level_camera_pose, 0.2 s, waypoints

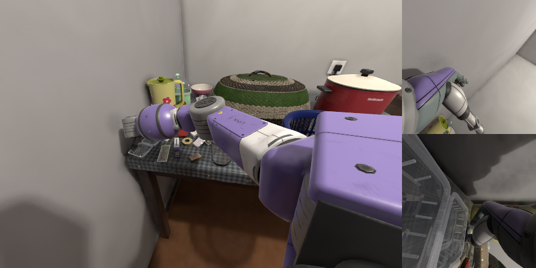R -177 397 607, 64 61 47, -56 -5 83, 0, tips 14 37 124, 16 56 126, 6 44 69, -10 41 61. L -232 -117 176, 64 -16 75, 76 31 -58, 96, tips 15 12 123, 21 -106 124, 4 -106 125, -13 -107 122. Camera 409, 0 57 82, 100 0 0
R456599402564561547444495583000t500500500i500500500m500500500r500500500 L442471294564484575576531442096t500500500i500500500m500500500r500500500

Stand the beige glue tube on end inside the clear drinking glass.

Rt502506499i501493498m500500498
